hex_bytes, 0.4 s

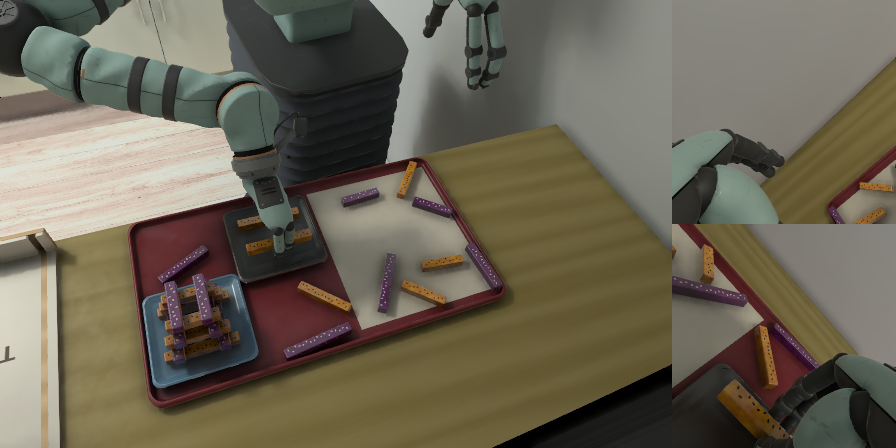R -55 597 409, 0 100 0, 34 0 -94, 10, tips 13 27 104, 17 49 105, 3 50 105. L 144 312 471, 0 100 0, -42 0 91, 81, tips 13 10 103, 18 -89 104, 3 -89 105. Camera 1497, 4 80 60, 100 -5 0

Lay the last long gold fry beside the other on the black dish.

7F280283A802815819FFF800800800800800800800800800801800800800800800000800800800800800800800800800
